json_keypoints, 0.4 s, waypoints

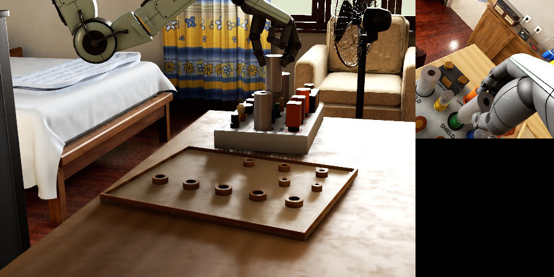R 610 226 193, 1 1 -100, 97 26 2, 32, tips 20 30 149, 31 82 150, 8 82 150, -13 52 67. Camera 911 -1252 433, -29 91 -28, 95 30 -2
{"arm": {"points": [608.3, 224.7, 313.0, 584.9, 219.3, 192.5, 635.3, 232.8, 193.4], "thumb": [19.7, 30.4, 148.7], "index": [31.3, 81.7, 150.0], "middle": [8.1, 81.7, 150.1], "ring": [-13.4, 52.1, 67.2]}}

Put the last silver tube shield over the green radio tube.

{"arm": {"points": [610.0, 225.9, 271.9, 591.5, 221.4, 151.8, 628.5, 231.2, 151.9], "thumb": [21.6, 50.0, 144.0], "index": [29.9, 71.9, 147.8], "middle": [7.9, 71.7, 146.9], "ring": [-13.4, 52.2, 67.3]}}
